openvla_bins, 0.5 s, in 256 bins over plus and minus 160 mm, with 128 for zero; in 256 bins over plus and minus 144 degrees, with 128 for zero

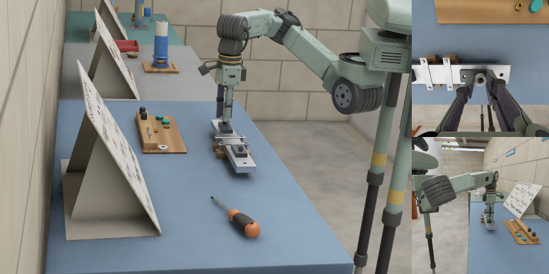R 55 -66 1922, -7 94 35, -17 -35 92, 24. Base. Camera 681, 7 -94 -35

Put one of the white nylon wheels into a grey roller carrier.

128 135 131 128 128 128 0 128 128 128
